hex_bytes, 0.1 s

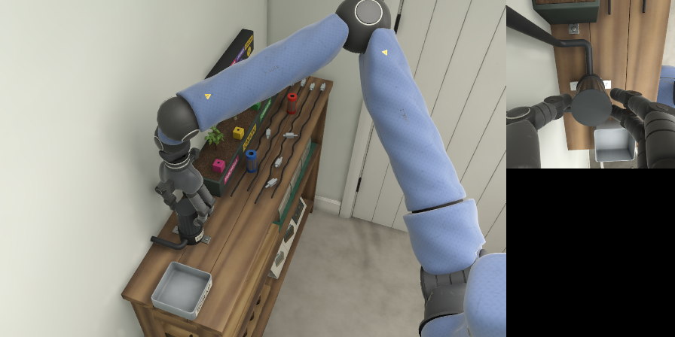R -179 968 755, 1 100 0, 89 -1 -46, 60, tips 0 -42 176, 15 41 178, -15 40 178. Base. Camera 1081, -1 73 68, 100 1 0

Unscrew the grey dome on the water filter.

7F87FD8007FE803A539A1800800800800800800800800800800800800
